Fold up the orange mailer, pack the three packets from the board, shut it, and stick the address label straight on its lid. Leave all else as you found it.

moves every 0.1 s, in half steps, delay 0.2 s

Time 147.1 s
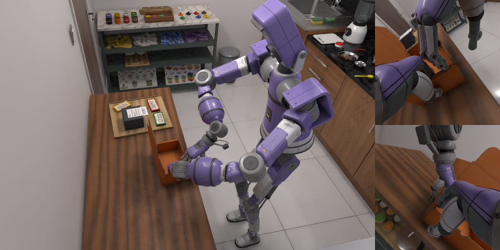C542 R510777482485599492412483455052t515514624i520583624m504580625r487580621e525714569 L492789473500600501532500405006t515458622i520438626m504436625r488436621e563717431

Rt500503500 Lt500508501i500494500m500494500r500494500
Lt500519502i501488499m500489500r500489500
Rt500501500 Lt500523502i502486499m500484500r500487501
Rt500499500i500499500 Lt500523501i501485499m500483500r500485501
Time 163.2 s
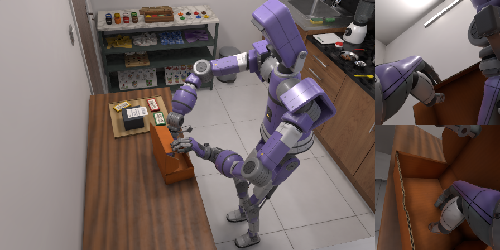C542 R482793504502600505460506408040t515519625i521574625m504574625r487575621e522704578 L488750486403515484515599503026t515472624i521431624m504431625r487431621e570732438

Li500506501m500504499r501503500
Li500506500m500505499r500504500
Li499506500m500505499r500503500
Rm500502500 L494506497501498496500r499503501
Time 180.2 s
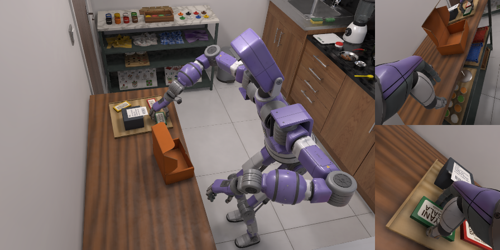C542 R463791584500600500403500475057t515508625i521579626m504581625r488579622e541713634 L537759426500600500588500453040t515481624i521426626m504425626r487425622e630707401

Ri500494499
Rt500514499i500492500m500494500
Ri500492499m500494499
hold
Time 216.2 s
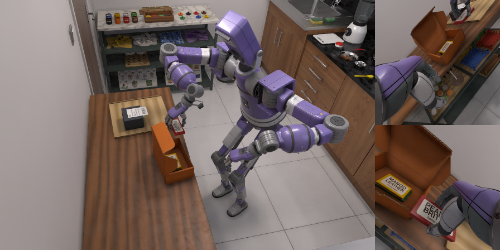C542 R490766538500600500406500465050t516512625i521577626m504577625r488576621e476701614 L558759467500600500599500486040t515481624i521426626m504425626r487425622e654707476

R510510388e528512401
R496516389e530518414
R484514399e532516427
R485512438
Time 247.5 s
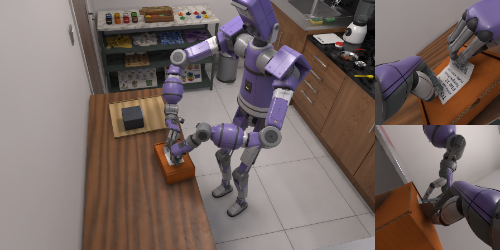C542 R482773511474561425540436435000t515540624i521553625m504551623r488549621e492712619 L492776491495600500599505515000t512454621i520452624m504451624r487449622e592730484

Rt500498500i500503500m500503500r500503500
Rt499494500i500506500m500506501r500507500
Rt499487500i500511501m500512502r500510500 Lm497510495
Rt499486499i500510500 Lt505477487i499515492m497507496
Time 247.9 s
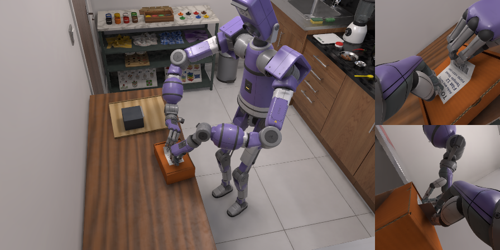C542 R482772511474560425540436435001t516538624i521556625m504554623r488552621e492712619 L492776491495600499599506515000t514454621i521451625m507450625r487449622e592729484

Rt498488499m500507501r500510500 Lt504486493i499510496m498505498
Rt497492499i500502500m500503500 Lt504495497i502505499m502501500
Lt503503500i504500501m500499501
Rt497497500 Lt502506501i501499501m500498502
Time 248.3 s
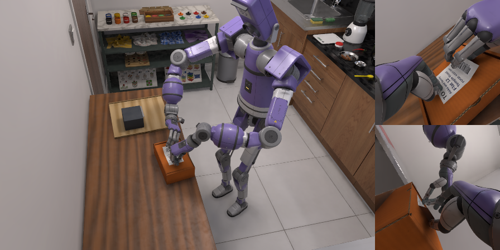C542 R482772511474560425540436435027t516524624i521566625m504566625r488564621e492712618 L491776491494600500599506515000t512453621i520450625m503450625r487449622e592730484

Rt497499500 Lm500498501
Rt497500501 Lt501503500m500498501
Rt497501501
Rt498502501
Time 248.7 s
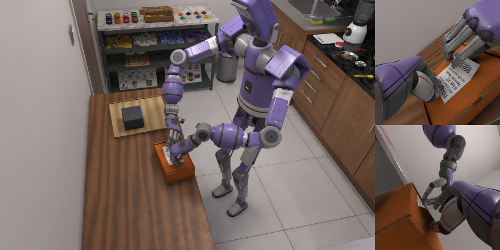C542 R482772511474560425540436435029t515522623i521567626m504566625r488567621e492712618 L491776491494600499599506515000t514458621i523450626m503451625r487449622e592729484

Lm500499501
R497498506t498502500 Lt501494498i500502499m500501500
R494498511 Lt503480492i499511495m501505498
R493498515t500501500 Lt504476489i499512494m501506497
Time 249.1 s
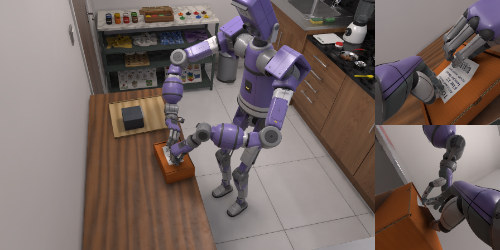C542 R482772511474560425540436435027t515525624i521567626m504566625r488567621e492712619 L491776491494600499599506515000t514459621i522450626m503450625r487449622e592729484

R495498515t501501500 Lt503486494i499505497m501504498
R494496521t502501500 Lt502497499i498496502m500501500
R491494525 Lt500506502i499492503m500499501
R489492528
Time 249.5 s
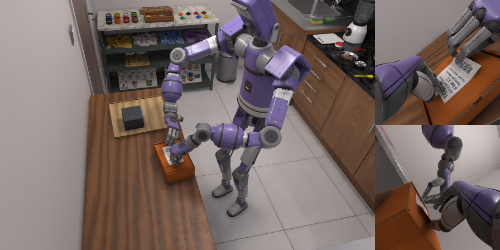C542 R481772514474560425540436435026t514526624i521567626m504567625r488567621e491711621 L491776491494600499599506515000t514453620i525455624m504450624r487449622e592729484

R489490526
R493494517
Lt500502500
Lt500501500i500499500
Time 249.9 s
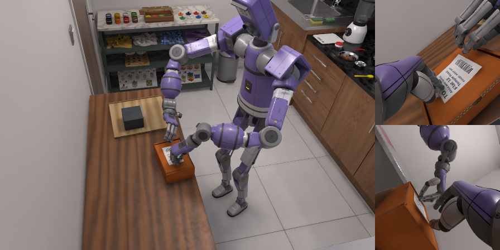C542 R479770520474560425540436435025t515526624i521567626m504567625r488567621e490708626 L491776491494600499599506515000t513458621i523450626m504450625r487449622e592729484

hold
R497496504t500497500i500503500m500503500r500503500
R489482528t500492500i500509500m500509500r500509500 Lm500500501
R482464556t500487500i500514500m500514500r500513500
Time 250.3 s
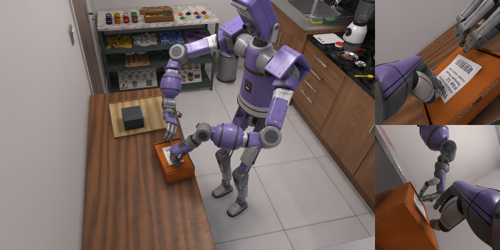C542 R479770520474560425540436435025t515526624i521567626m504567625r488567621e490708626 L491776491494600499599506515000t513459621i523452625m504451625r487449622e592729484

R485454572t500486500i500514500m500514500r500514500 L498504510
R497454573t500490500r500510500 L494502521m500499500e489498504
R507452572 L490502531
R516452570 L488502534
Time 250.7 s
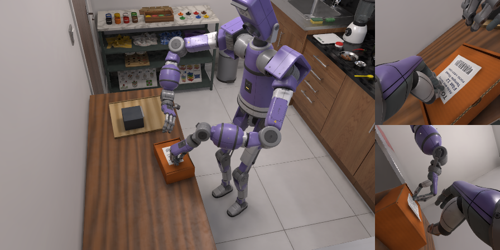C542 R476762532474561425540436435054t515513624i521582626m504582625r488582621e489702636 L491776492495600499599506515000t513459621i522452625m504452625r487449622e592730484

R522454569 L487502536
R523456565 L488502534m500500501
R515472541 L487502536
R506492513 L488502534
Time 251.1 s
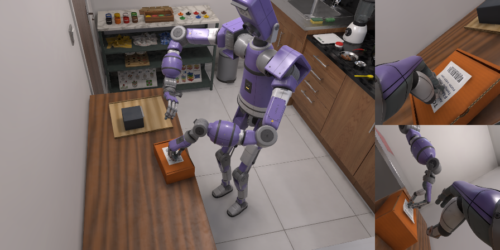C542 R479752547474560425540436434059t515510624i521584626m504584625r488585621e492693652 L488776499495600500599505515000t513459621i522452625m504451624r487449622e589730487

L486502534
L486502534m500499500
L487502536
L488502532
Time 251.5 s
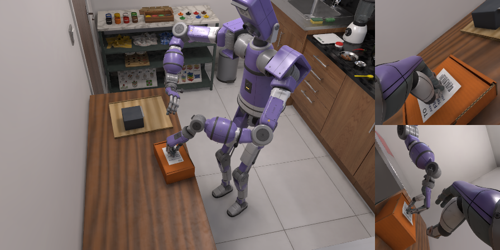C542 R481750550474560425540436435059t515510624i521584626m504584625r488585621e494690658 L486776506495600499599505515000t513459621i522452625m504452625r487449622e585732490

L492504521
hold
L500506502
hold
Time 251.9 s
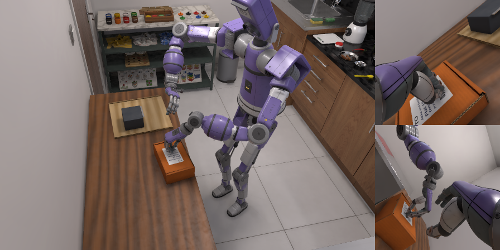C542 R481750550474560425540436435059t515510624i521584626m504584625r488585621e494690658 L483776512495600499599505515000t513459621i522452625m504451624r487449622e582733493

hold
hold
L505480495t501502501i501494502m500496502r500497500
L515456484t500515502i503480504m500487502r500487501
L535446462500502498500t500529502i502468503m499468503r500477501
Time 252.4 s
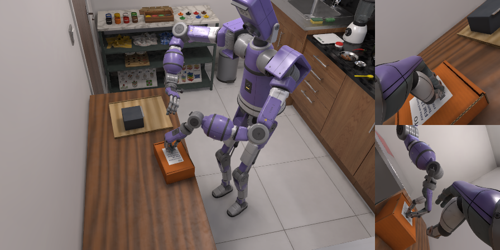C542 R481750550474560425540436435059t515510624i521584626m504584625r488585621e494690658 L484776512495600500599505515000t513459621i522452625m504451624r487449622e582733493

L557460443501506496500t500530501i501468501m500469500r500475500e552470447
L568466431501508496500t501520500i499482498r501483499
L568468427500508498500i498492497r500489499
L567470433500508498500t501502500i498493497r500493499
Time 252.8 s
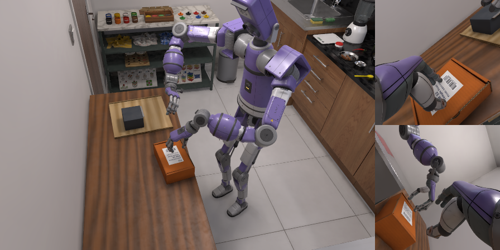C542 R481750550474560425540436435059t515510624i521584626m504584625r488585621e494690658 L492767503496600500599504512051t513487624i524423630m503420627r487425622e588729486

L567468433501508496500i499494498
L567468433501508496500i499497499
L568468431501508496500r500499500
L569470431501506496500t500499501
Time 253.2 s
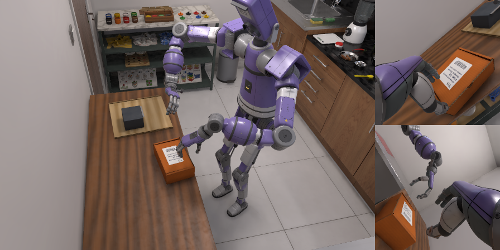C542 R481750550474560425540436435059t515510624i521584626m504584625r488585621e494690658 L507760489498600500600502507062t515492623i522415626m504416626r487416621e603722476

L563470436501506496500
L540480461
hold
hold
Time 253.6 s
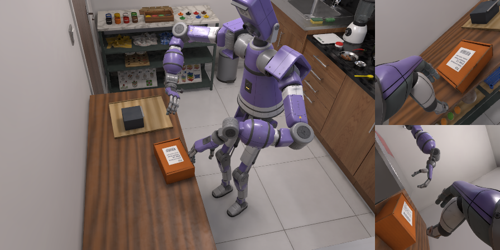C542 R481750550474560425540436435059t515510624i521584626m504584625r488585621e494690658 L519754477500600500600500502061t514491624i521415626m504416626r487415621e617713471

hold
hold
L500500498
hold
hold
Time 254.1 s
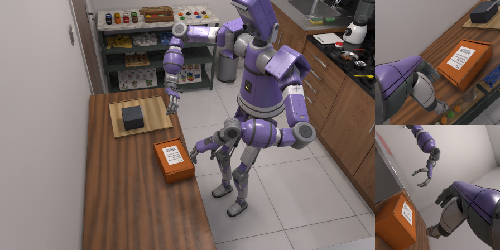C542 R481750550474560425540436435059t515510624i521584626m504584625r488585621e494690658 L521753475500600500600500502061t515491624i521415626m504416626r487415621e619712470

hold
hold
hold
hold
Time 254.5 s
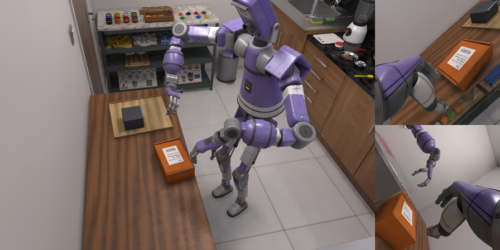C542 R481750550474560425540436435059t515510624i521584626m504584625r488585621e494690658 L521753475500600500600500502061t515491624i521415626m504416626r487415621e619712470

hold
hold
hold
hold
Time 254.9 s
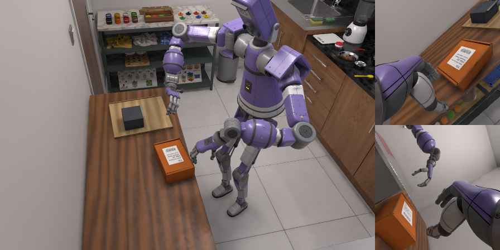C542 R481750550474560425540436435059t515510624i521584626m504584625r488585621e494690658 L521753475500600500600500502061t515491624i521415626m504416626r487415621e619712470

done
